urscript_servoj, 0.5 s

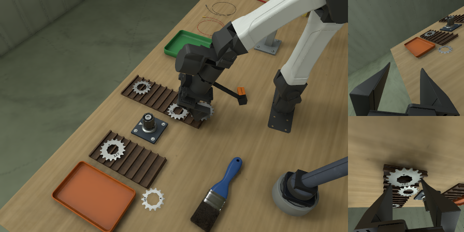R joints 29 -4 130 32 95 10, 312 -167 31, 37 11 -92, -31 95 -1, 72. L joints -62 -13 160 22 15 67, 282 344 108, 88 -41 -26, -48 -69 -55, 75. Camera 188 340 665, 23 -57 -79, -93 -37 -1
servoj([0.5071, -0.0775, 2.2741, 0.5604, 1.6509, 0.1727]) # right
rq_move(11) # right
servoj([-1.0814, -0.2288, 2.7934, 0.3783, 0.2651, 1.1759]) # left
rq_move(0) # left

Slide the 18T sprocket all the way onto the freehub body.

servoj([0.5531, -0.2681, 2.4097, 0.5000, 1.6948, 0.2014]) # right
rq_move(26) # right
